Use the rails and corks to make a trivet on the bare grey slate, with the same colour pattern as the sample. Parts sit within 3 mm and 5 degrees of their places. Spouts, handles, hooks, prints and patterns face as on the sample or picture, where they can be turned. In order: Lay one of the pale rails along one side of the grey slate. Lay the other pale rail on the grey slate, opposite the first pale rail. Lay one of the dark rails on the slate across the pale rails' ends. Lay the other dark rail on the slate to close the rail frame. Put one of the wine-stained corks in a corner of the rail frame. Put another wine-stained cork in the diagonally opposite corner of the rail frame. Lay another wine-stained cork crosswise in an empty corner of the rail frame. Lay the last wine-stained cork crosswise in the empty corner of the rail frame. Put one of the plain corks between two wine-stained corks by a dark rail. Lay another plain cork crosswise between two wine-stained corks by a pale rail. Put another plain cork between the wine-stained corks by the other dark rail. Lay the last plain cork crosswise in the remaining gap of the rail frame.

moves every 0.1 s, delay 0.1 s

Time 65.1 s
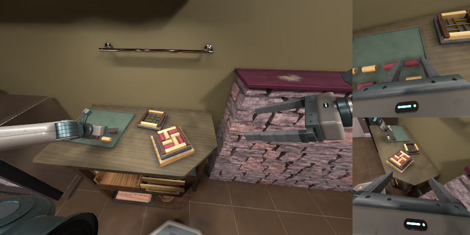C541 R563570322442565550560492579128e653587257 L400634376512570570599500483061e338551273

L500499499500500500482
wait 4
L501499499500500500490
hold
hold
L501490499
L502479499
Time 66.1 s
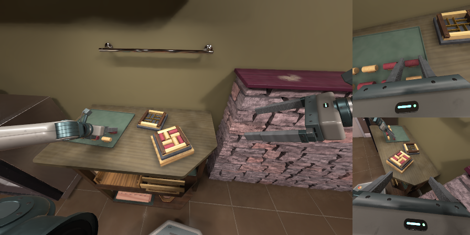C541 R563570322442565550560492579128e653587257 L400634376512571570599500483050e338551273

L509463502
L520455506500501500500
L538461513500502500500
L555474519500503500500
L566487523500503500500
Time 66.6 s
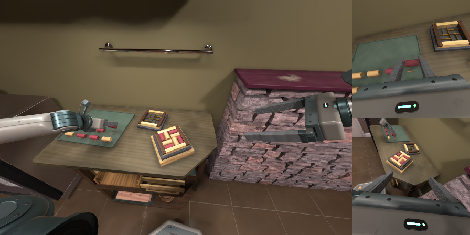C541 R563570322442565550560492579128e653587258 L405622378513571570598500483050e338551274

L571494525501503500500e528549566
L573497524501503500500e535544569
L572498524501503500500
L568501522
L561506520500502500500
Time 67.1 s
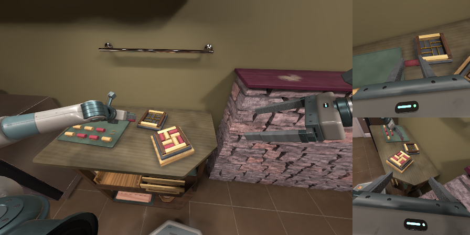C541 R563570322442565550560492579128e653587257 L433619387515571569598500478050e349569298

L546510515
L530512509
L515509504501501500500
hold
hold
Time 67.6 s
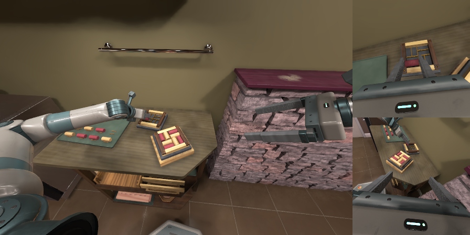C541 R563570322442565550560492579128e653587257 L450622393517571569597500477050e361579313

hold
hold
L501501500
L501503500500501500500
L501506500
